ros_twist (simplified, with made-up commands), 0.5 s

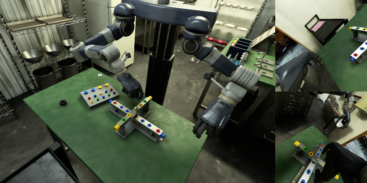R 377 34 1016, -2 1 -100, 5 100 1, 36, tips 16 12 114, 15 83 117, 6 43 74, -10 41 66, -21 39 60. L 442 378 1058, 0 -1 -100, -94 35 -1, 37, tips 15 -21 125, 23 -72 125, 6 -73 125, -10 -40 66, -21 -39 59. Base. Camera 881 301 1527, -69 -33 -64, -48 88 6

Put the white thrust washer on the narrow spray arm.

right_twist: {linear: {x: -0.101, y: -0.180, z: -0.021}, angular: {x: 0.00, y: -0.01, z: 0.70}}
right_gripper: {position: 0.017}
right_thumb: {thumb_x: 0.001, thumb_y: 0.025, thumb_z: -0.005}
right_index: {index_x: 0.003, index_y: -0.030, index_z: -0.012}
right_middle: {middle_x: 0.000, middle_y: -0.001, middle_z: -0.006}
right_ring: {ring_x: 0.000, ring_y: -0.001, ring_z: -0.002}
right_little: {little_x: 0.000, little_y: 0.000, little_z: -0.002}
left_twist: {linear: {x: 0.000, y: 0.000, z: 0.000}, angular: {x: 0.00, y: 0.00, z: 0.00}}
left_gripper: {position: 0.037}
left_thumb: {thumb_x: 0.000, thumb_y: 0.000, thumb_z: 0.000}
left_index: {index_x: 0.000, index_y: 0.000, index_z: 0.000}
left_middle: {middle_x: 0.000, middle_y: 0.000, middle_z: 0.000}
left_ring: {ring_x: 0.000, ring_y: 0.000, ring_z: 0.000}
left_little: {little_x: 0.000, little_y: 0.000, little_z: 0.000}
cmd_vel: {linear: {x: 0.000, y: 0.000}, angular: {z: 0.000}}
